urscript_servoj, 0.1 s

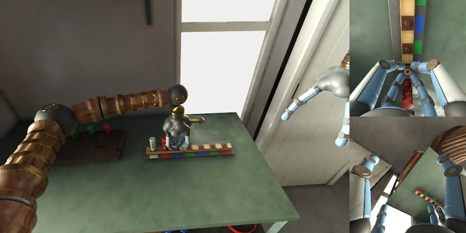R joints 70 104 -75 101 107 -101 -56, 627 -441 312, 0 0 -100, 0 100 0, 195, tips 0 -110 179, 109 0 179, 0 109 179, -109 0 179. L joints 29 84 -90 95 83 -90 121, 700 53 53, 0 -1 -100, -58 -82 0, 28, tips 0 24 179, 24 0 179, 0 -24 179, -23 0 179. Torso joints 261. Base. Camera 124 7 669, 79 8 -61, 10 -99 0
servoj([1.2202, 1.8136, -1.3159, 1.7558, 1.8600, -1.7666, -0.9749]) # right
rq_move(0) # right
set_thumb([0.000, -0.110, 0.179]) # right
set_index([0.109, 0.000, 0.179]) # right
set_middle([0.000, 0.109, 0.179]) # right
set_ring([-0.109, 0.000, 0.179]) # right
servoj([0.5010, 1.4595, -1.5695, 1.6588, 1.4570, -1.5717, 2.1110]) # left
rq_move(218) # left
set_thumb([0.000, 0.024, 0.179]) # left
set_index([0.024, 0.000, 0.179]) # left
set_middle([0.000, -0.024, 0.179]) # left
set_ring([-0.023, 0.000, 0.179]) # left
set_torso([0.261])
set_base([0.000, 0.000, 0.0000])

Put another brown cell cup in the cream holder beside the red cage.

servoj([0.5011, 1.4726, -1.5513, 1.6629, 1.4713, -1.5886, 2.1135]) # left
rq_move(228) # left
set_thumb([0.000, 0.021, 0.178]) # left
set_index([0.021, 0.000, 0.178]) # left
set_middle([0.000, -0.020, 0.178]) # left
set_ring([-0.020, 0.000, 0.178]) # left
set_base([0.000, 0.000, -0.0005])
